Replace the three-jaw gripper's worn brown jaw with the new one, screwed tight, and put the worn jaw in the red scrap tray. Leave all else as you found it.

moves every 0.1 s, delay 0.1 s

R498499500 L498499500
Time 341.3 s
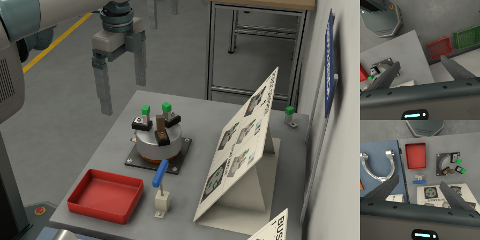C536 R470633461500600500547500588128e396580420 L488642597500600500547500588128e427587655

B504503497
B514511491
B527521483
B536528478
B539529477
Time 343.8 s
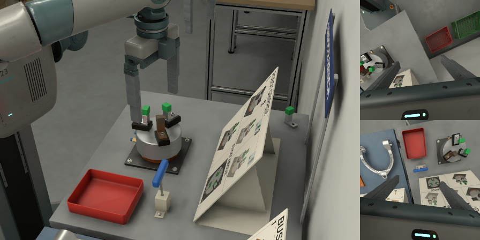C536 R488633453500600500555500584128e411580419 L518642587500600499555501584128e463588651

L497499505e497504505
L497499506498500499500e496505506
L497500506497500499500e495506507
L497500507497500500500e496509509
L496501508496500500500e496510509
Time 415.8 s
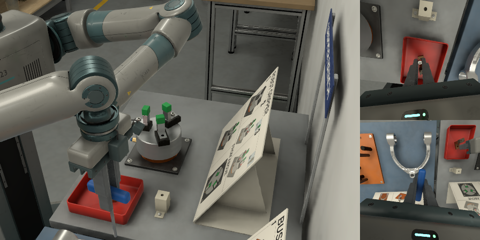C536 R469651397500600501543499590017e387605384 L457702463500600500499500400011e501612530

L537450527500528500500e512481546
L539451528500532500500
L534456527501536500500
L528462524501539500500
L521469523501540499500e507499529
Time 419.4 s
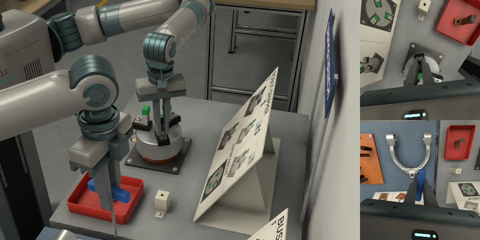C536 R469651397500600501543499590017e387605384 L489686498500600500403500474011e514618579

L499500500
hold
L499499500500500499500
hold
hold
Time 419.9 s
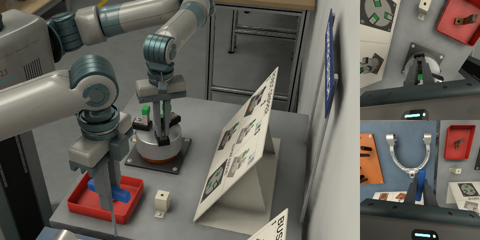C536 R469651397500600501543499590017e387605384 L489687498500600500403500474011e514618579

L499499500500500500516
hold
hold
hold
hold
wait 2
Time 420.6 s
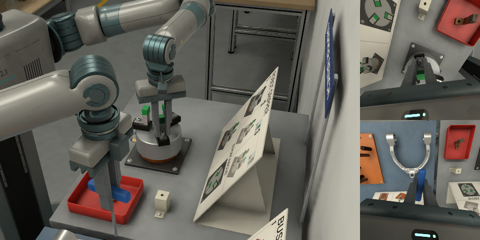C536 R469651397500600501543499590017e387605384 L489687498500600500403500474028e514618579

hold
R501498509500499500500 L499493501
R504497523500498500500 L499481501
R508495542500494500500 L499469501e496483501
R511493558500489500500 L499463502500499500500e494478501
R513491569500485500500 L503461508500493500500
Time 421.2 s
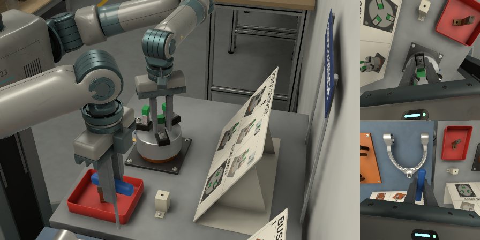C536 R470651403500600501540499592017e389604385 L489682497500600500403500475027e513615579

R514490572500482500500e533489525 L509460518500485500500
R515490573500479500500e535489528 L519464533500479500500
R515489573500477500500e536489531 L528472547500477500500
R514489574500477500500e538491534 L534482559500478500500
R514490573500477500500e538492537 L537490564500480500500
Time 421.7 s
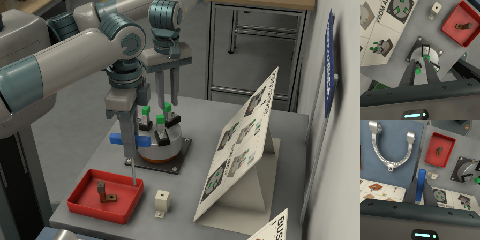C536 R477647434500600500513500599017e403599396 L495666507500600500411500454027e510608590

R514492573501478500500e538494539 L538495566500482500500
R514494572501479500500e537496542 L538498566501482500500
R514498572501481500500e537498544 L538498564501483500500
R514502572500482499500e535499546 L537498562501483499500
R513507571500484499500 L532498555501486499500
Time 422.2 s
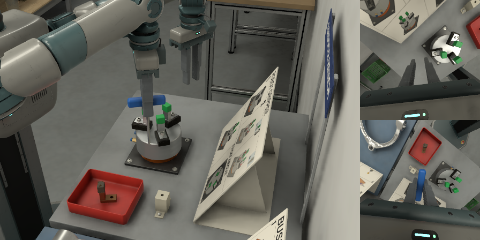C536 R483644467499600500480500598017e419596414 L512663536500600499428499431027e503614619

R512514569500485499500 L525499544501491499500
R510521558501488500500 L516499529
R507527542501492500500 L508499514
R504528524
R501525510
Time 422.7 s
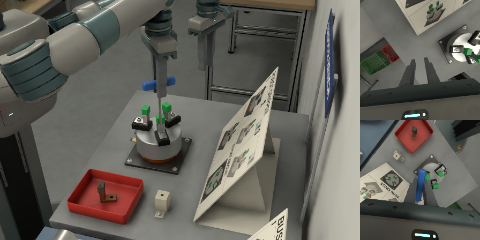C536 R489651495499600499460500592017e432598433 L522663554500600499438500422027e497620632

R499518503
hold
hold
hold
hold
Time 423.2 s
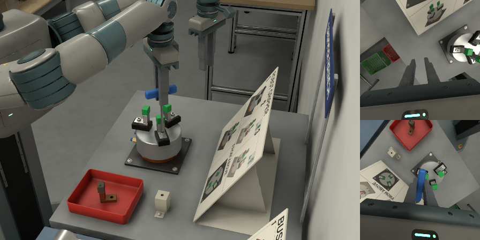C536 R489659498499600500459500591017e435603433 L522663554500600500438500422027e497620632

hold
hold
hold
R497499499 L498498499
R497499498
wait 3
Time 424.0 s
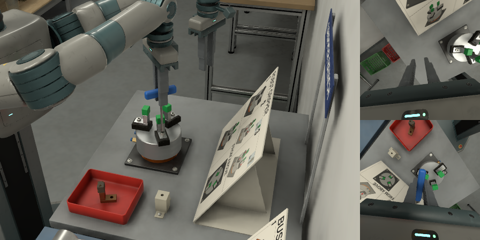C536 R489659497500600500459500591017e434603433 L522663554500600500438500422027e497620632

hold
R499499501500499499500
R499500502
R498501502
R498502502
R498503501
R498504500
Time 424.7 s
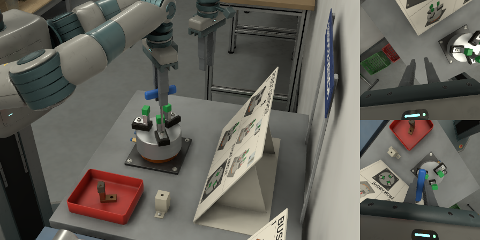C536 R489660498500600500458500591017e434603433 L522663554500600500438500422027e497619632

R498503499
hold
R499500500
hold
hold
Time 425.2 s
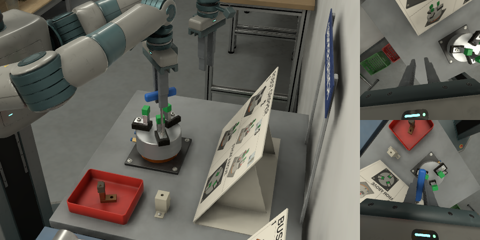C536 R489661498500600500458500591017e435604433 L522663554500600500438500422027e497620632

hold
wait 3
R499500501
R499501501
R499501501500512499500e500497502
R499501501501532499500
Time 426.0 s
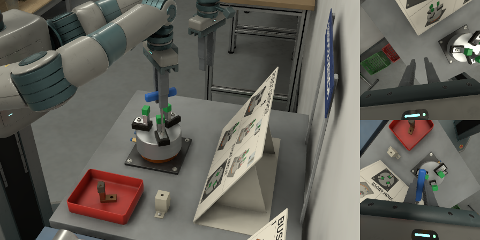C536 R489661498500600499459501591017e435604433 L522663554500600500438500422027e497620632

R499500500501551499500
R499500500501561499500e495486504
R499500500501563499500
R499500500501564499500
R499500500501564499500e494483505
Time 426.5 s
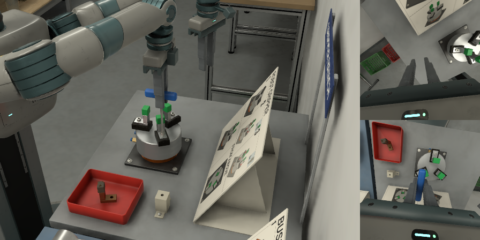C536 R489662498500600499536501593017e433598434 L522663554500600500438500422027e497620632

R499500500501564499500
R499500500501564499500
R499500500501564499500e494482510
R499500500501564500500
R499500500501563500500
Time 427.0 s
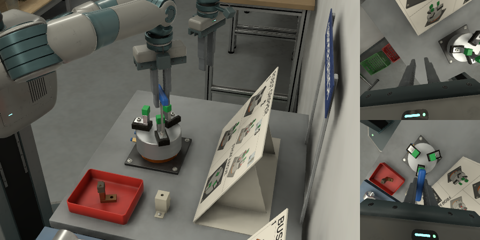C536 R489662498500600500598500521017e430590437 L522663554500600500438500422027e497620632

R499500500501563499500e494481513
R499500500500564499500
R499500501500564499500
R499500500500564499500e492480518
R499500500501564499500
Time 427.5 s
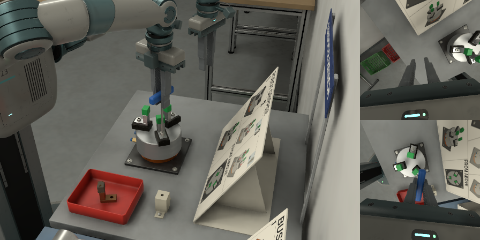C536 R489662498500600500572500431017e426581442 L522663554500600500438500422027e498620632

R499500500501564499500
R499500500500564499500e491480523
R499500500500564499500
R498500501500564499500
R498500501500563499500
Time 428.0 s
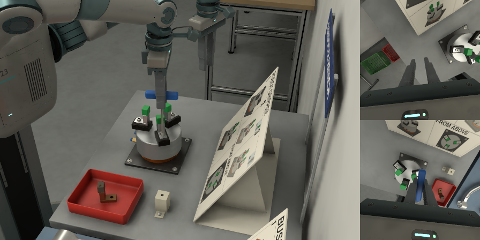C536 R489662498500600500482500402017e421571451 L522663554500600500438500422027e498620631

R498500500500563500500e492484532
R499500500501564500500
R499500501500563500500
R498500501500562500500e497493524
R498500501500561500500e500498513
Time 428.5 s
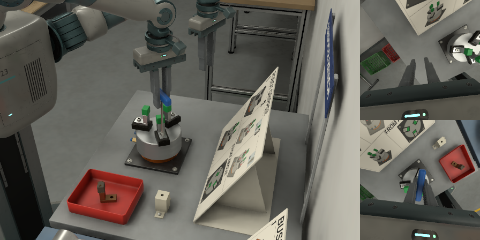C536 R489662498500600500409500460017e416563464 L522663554500600500438500422027e498620631

R498500501501561500500e502501505
R498500501501553500500e503502503
R498500501501534500500
hold
hold
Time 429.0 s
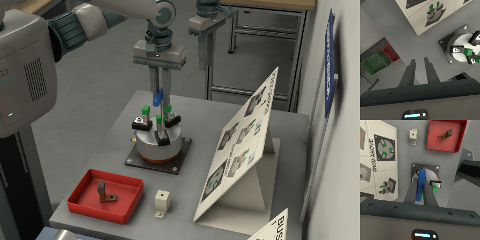C536 R489662498500600499406501534017e415562469 L522663554500600500438500422027e498619631

hold
hold
R499495501501491500500e507508483
R499491501501480500500e510514468
R500491500501462500500e514521457
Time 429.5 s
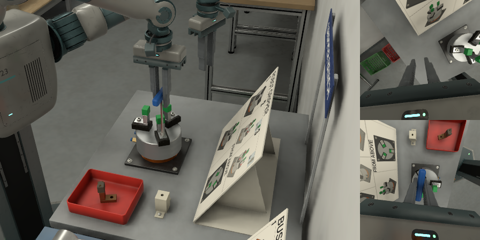C536 R489661498500600498405501530017e415562468 L522663554500600500438500422027e498619631

R499494499502447500500
R499497499501437500500
R498498500500433500500
R498499501500432500500
R498499500500432500500
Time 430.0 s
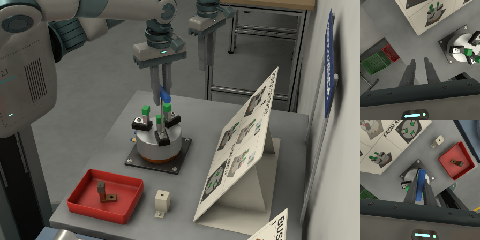C536 R489660498500600500415500448017e420571451 L522663554500600500438500422027e498620631

R498500500500432500500
R498499499500432499500e512523483 L498499499
R498499500500432499500
R497499500500432500500
R497499500500432500500
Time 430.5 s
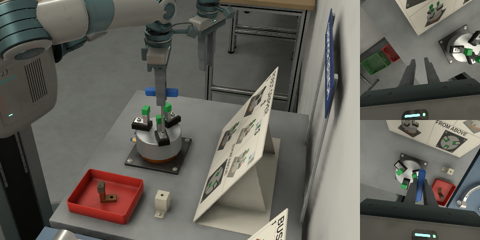C536 R489660498501600500502500400017e425581442 L522663554500600500438500422027e498620631

R498499499500433500500
R498499499500432500500e511522491
R498500499499433500500
R498499500499434500500
R498499499500436500500e507516496
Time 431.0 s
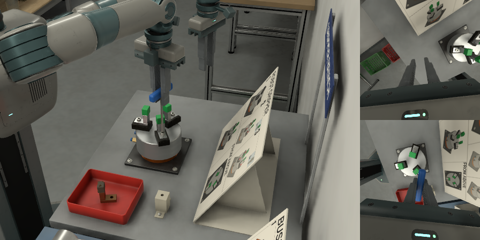C536 R489660498500600500587500451017e430590436 L522663554500600500438500422027e498619632

R499499499500436500500
R499499499500434500500
R498500499500433500500e508519497
R498499499500432500500
R499499499500432500500
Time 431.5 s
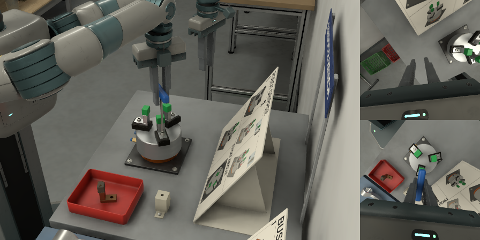C536 R489660498500600500588500548017e432598434 L522663554500600500438500422027e498620632

R499499500500432500500
R499499500499432500500
R499499500499433500500e506514501
R499500500499444500500
R499501500500459500500
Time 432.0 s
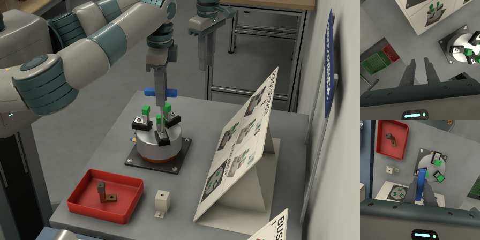C536 R489660498500600500504500600017e435606433 L522663554500600500438500422027e498620632

R498501500500477500500
R498500500500489500500
hold
hold
hold
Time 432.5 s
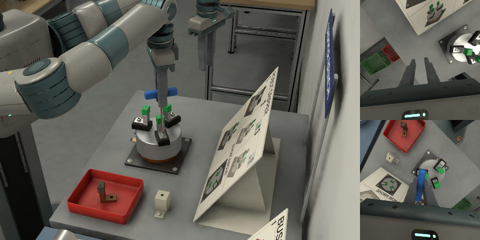C536 R489660498500600500475500597017e436608433 L522663554500600500438500422027e498619632

R498499499
R498501498
R498503498
R499504499
R499504499500508499500
R498502499500529499500
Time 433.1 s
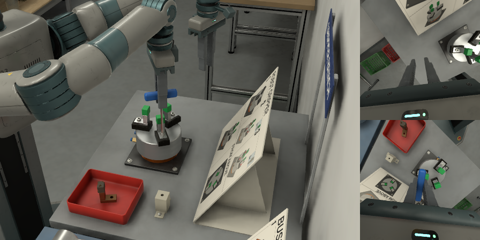C536 R489662498500600500476500597017e436609432 L522663554500600500438500422027e497619632

R498501499500550499500
R498501500500562500500
R498501500500566500500e496485504
R498500500500567500500
R498500500500567500500
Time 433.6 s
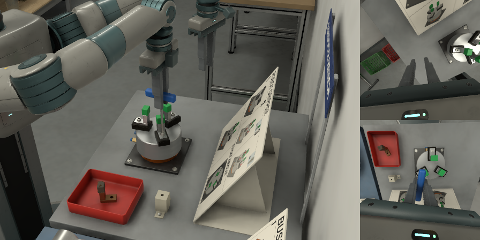C536 R489662498500600500552500586017e435605432 L522663554500600500438500422027e498619632

R498500500500567500500
R498500500500567500500
R498500500500567500500e494481507
R498500501500566500500
R498500501500566500500
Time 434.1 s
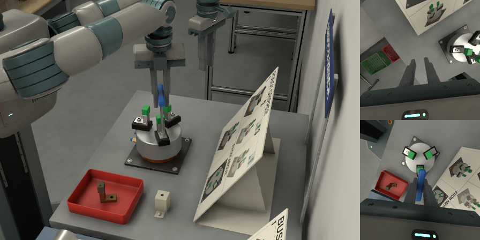C536 R489662498500600500600500500017e432597434 L522663554500600500438500422027e498620631

R499500501500566500500
R499500501500567500500
R499500501500567500500e493479513
R499500501500567499500
R499500501500566499500
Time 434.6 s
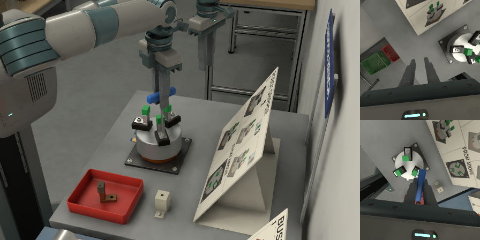C536 R489662498500600500552500415017e429588437 L522663554500600500438500422027e498619631

R499500501500566499500
R499500500500566500500
R500500500500567500500e492480520
R500500500500567500500
R499500500500567499500
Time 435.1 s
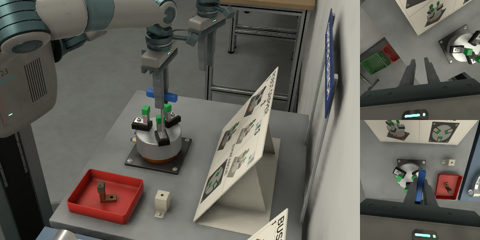C536 R489662498500600500454500411017e425578444 L522663554500600500438500422027e498619632

R499500500500566499500
R499500500500566499500e491480527
R499500500500566499500
R499500500500567499500
R499500500500558499500
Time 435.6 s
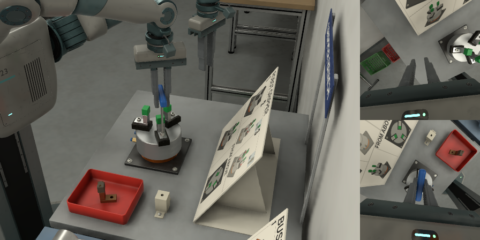C536 R489662498500600500400500492017e420569455 L522663554500600500438500422027e498619631

R499500500500537500500
hold
hold
hold
R499500500501500499500
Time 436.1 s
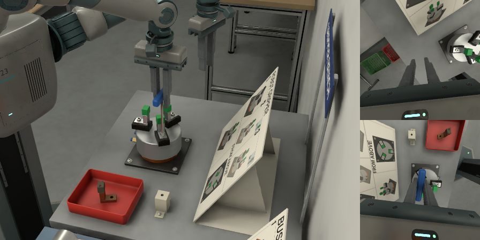C536 R489662498500600499406500535017e417565462 L522663554500600500438500422027e498619631

hold
hold
R499499500500498499500
R499497501500494499500e503506493
R499494501500490499500e505508486
R499492500501488499500
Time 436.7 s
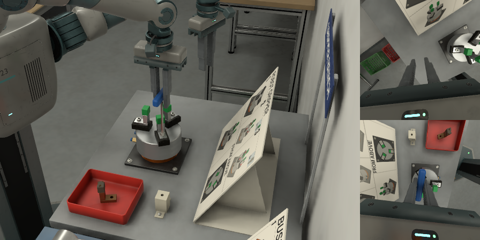C536 R489662498500600499406500533017e417565462 L522663554500600500438500422027e498619631

R499492500501479500500
R498495500501461500500
R498498500500444500500
R498498499500435500500
R498499499500433500500
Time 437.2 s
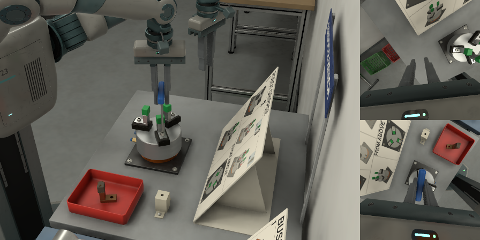C536 R489660498500600500401500489017e420569453 L522663554500600500438500422027e498619631

R498499500500432500500
R498499500500432500500
R497499500500432500500
R498499500500432500500e511524485
R498500500500432500500
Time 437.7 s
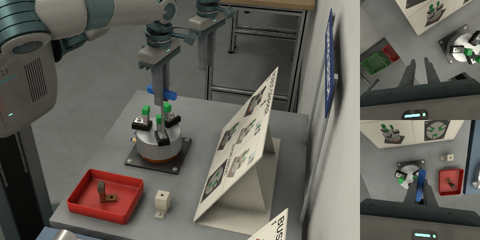C536 R489660498500600500459500409017e425579443 L522663554500600500438500422027e498619632

R498499499500432500500
R498499499500432500500
R497499499500432500500
R497499499500432500500e510522492
R498499499500433500500
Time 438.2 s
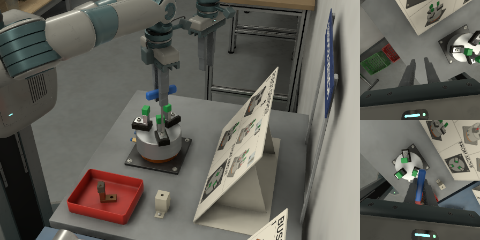C536 R489660498500600500559500419017e429590437 L522663554500600500438500422027e498620632

R499499499500435500500e506513497
R499500499500436500500
R498499499500436500500
R498499499500434500500
R498499499500433500500e508518498
